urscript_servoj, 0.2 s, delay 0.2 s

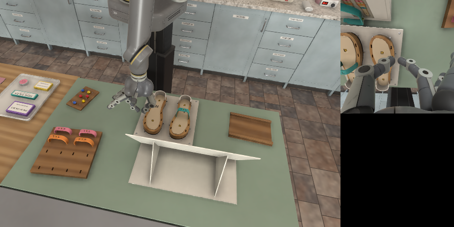R joints -48 45 -11 125 29 15 73, 389 247 121, 1 -1 -100, 35 -93 1, 5, tips 0 -17 176, 30 124 157, 0 11 178, -30 123 159. Torso joints 958. Base. Camera 919 664 847, -59 -30 -75, -51 86 6
servoj([-0.8379, 0.7786, -0.1969, 2.1807, 0.5031, 0.2647, 1.2808])
rq_move(247)
set_thumb([0.000, -0.017, 0.176])
set_index([0.030, 0.124, 0.157])
set_middle([0.000, 0.011, 0.178])
set_ring([-0.030, 0.123, 0.159])
set_torso([0.958])
set_base([0.000, 0.000, 0.0000])

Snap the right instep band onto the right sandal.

servoj([-0.8298, 0.7808, -0.1561, 2.1972, 0.5556, 0.1600, 1.3010])
rq_move(217)
set_thumb([0.000, -0.025, 0.176])
set_middle([0.000, 0.023, 0.178])
set_ring([-0.030, 0.125, 0.157])
set_base([0.000, 0.000, 0.0006])
